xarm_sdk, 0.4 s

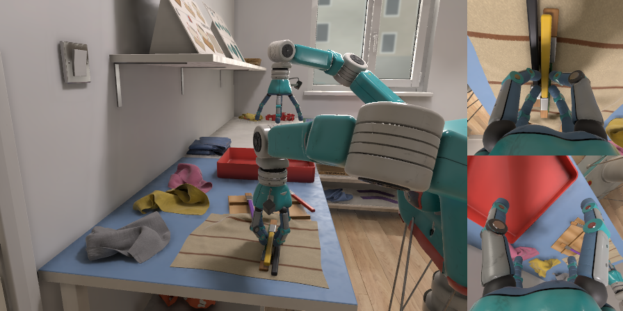R 505 -284 229, 0 0 -100, 0 100 0, 126, tips 0 -73 123, 72 0 123, 0 72 123, -72 0 123. L 496 180 26, 0 1 -100, 71 71 0, 23, tips 0 18 123, 18 0 123, 0 -19 123, -17 0 123. Base. Camera 464 826 371, 17 -95 -24, -98 -18 0
right.set_servo_cartesian([505.2, -284.2, 228.6, -180.0, -0.1, -180.0])
right.set_gripper_position(850)
right.move_thumb(0.0, -72.5, 123.2)
right.move_index(72.4, 0.0, 123.3)
right.move_middle(0.0, 72.4, 123.3)
right.move_ring(-72.4, 0.0, 123.3)
left.set_servo_cartesian([496.1, 179.9, 26.4, 179.8, -0.4, 135.1])
left.set_gripper_position(157)
left.move_thumb(0.0, 18.0, 122.6)
left.move_index(18.0, 0.0, 122.9)
left.move_middle(0.0, -18.6, 123.0)
left.move_ring(-17.5, 0.0, 122.6)
base.move(0.0, 0.0, 0.0)

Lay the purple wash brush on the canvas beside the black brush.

right.set_servo_cartesian([505.2, -284.4, 228.6, -180.0, -0.1, -180.0])
left.set_servo_cartesian([508.8, 144.2, 55.2, 179.8, -0.4, 135.6])
left.set_gripper_position(179)
left.move_thumb(0.0, 20.0, 122.6)
left.move_index(20.0, 0.0, 122.9)
left.move_middle(0.0, -20.4, 122.9)
left.move_ring(-19.2, 0.0, 123.3)
